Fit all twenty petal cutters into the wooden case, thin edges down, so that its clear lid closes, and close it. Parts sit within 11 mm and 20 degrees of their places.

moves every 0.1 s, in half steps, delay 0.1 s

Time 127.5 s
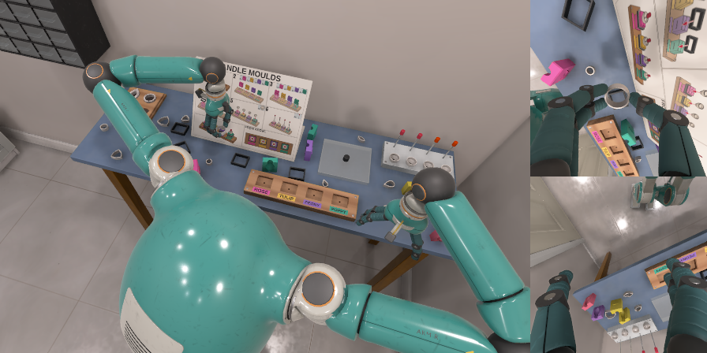C557 R581681325500600500424500565126t500425646i512574647m488574647e603640256 L469701431500600500561500579028t500522645i512478646m488477647e395644423

hold
hold
hold
hold
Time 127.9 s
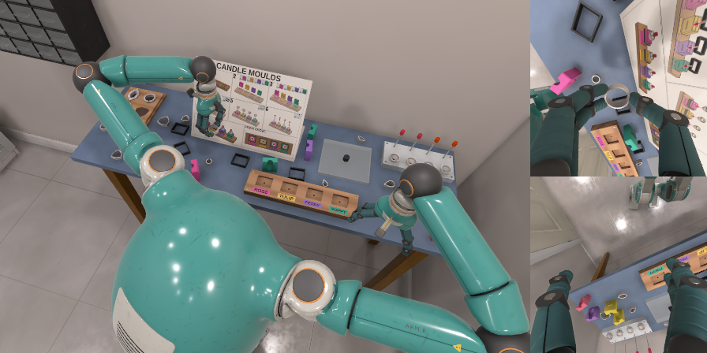C557 R577681327500600500424500565126t500425646i512574647m488574647e600640258 L464701432500600500560500580028t500522645i512478646m488477647e390644423

hold
L481504506
L461508512
L434512521
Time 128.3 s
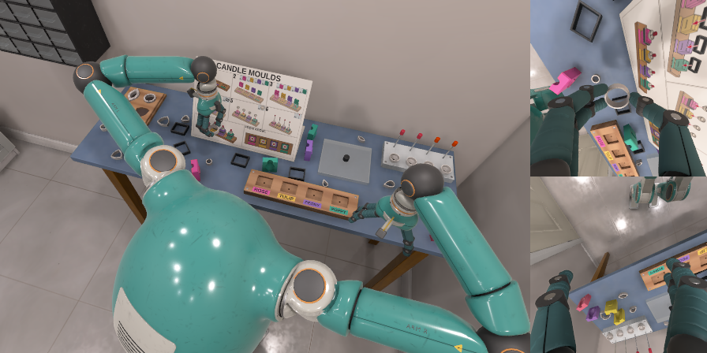C557 R578681326500600500424500565126t500425646i512574647m488574647e600640258 L463701432500600500560500580028t500522645i512478646m488477647e389644422

L413514531500502500500
L396518543500504500500
L389520550500506500500e450498425
L388520560500506500500e463502439
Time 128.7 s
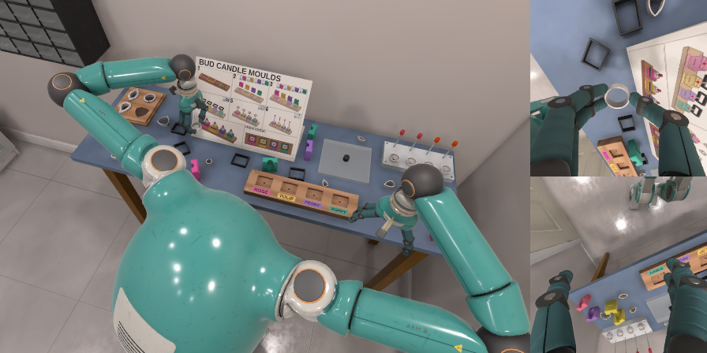C557 R578681326500600500424500565126t500425646i512574647m488574647e600640258 L445704439500600500561500579028t500522645i512478646m488477647e378642408

L393520570500506500500e478502460
L402522581500508502500e493500487
L415522593502508502500e505502512
L420522601502506502500e515504531
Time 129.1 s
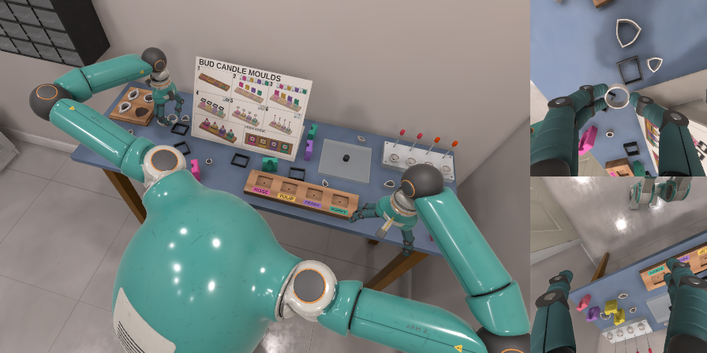C557 R578681326500600500424500565126t500425646i512574647m488574647e600640258 L422709454501600499565500576028t500522645i512478646m488477647e372643399

L426520602500506500500e523508544
L427520604500508500500e530510553
L430520602502508502500
L438520595
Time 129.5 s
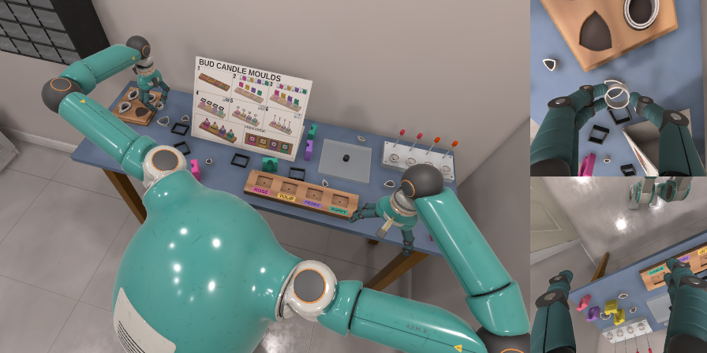C557 R578681326500600500424500565126t500425646i512574647m488574647e600641258 L405713475501600499568501573028t500522645i512478646m488477647e377644407

L447518584502504500500
L455518569
L465518554
L481522532
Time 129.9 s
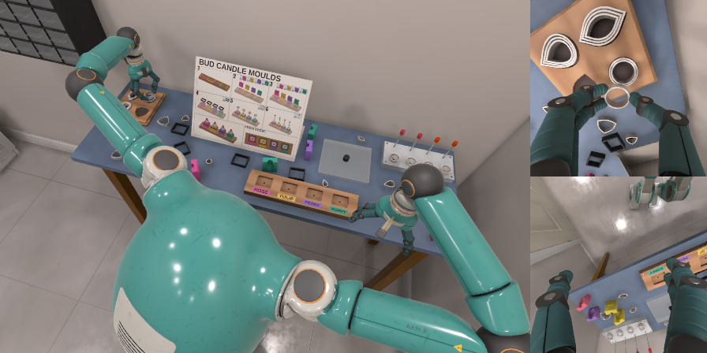C557 R578681326500600500424500565126t500425646i512574647m488574647e600641258 L392717493501600499570500571028t500522645i512478646m488477647e386647420

L494524515
L498516504
hold
L502502500
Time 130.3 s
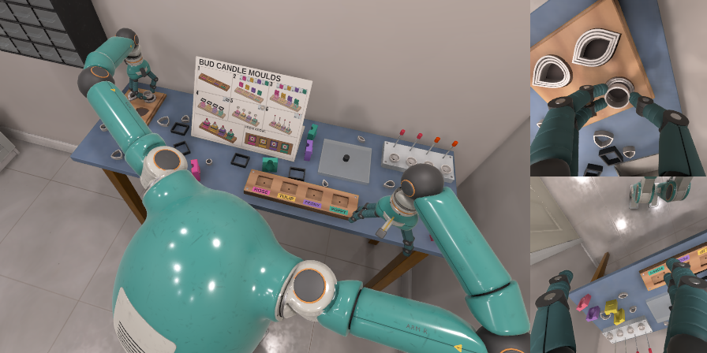C557 R578681326500600500424500565126t500425646i512574647m488574647e600641258 L389721498500600499570500571028t500522645i512478646m488477647e390649424

hold
hold
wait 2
L500502500
L500504502
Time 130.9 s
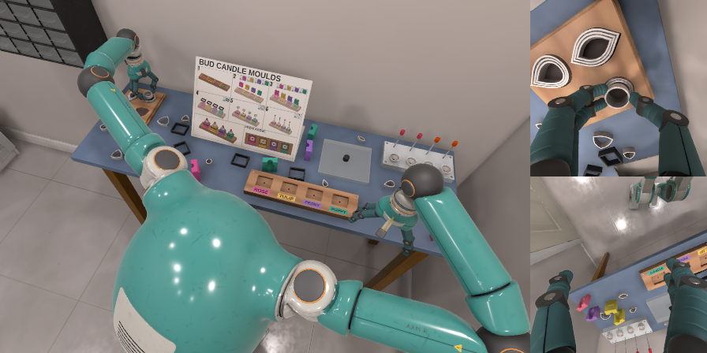C557 R578681326500600500424500565126t500425646i512574647m488574647e600641258 L389722497500600500570500571028t500522645i512478646m488477647e390649424

L502506502
hold
L500504500
hold
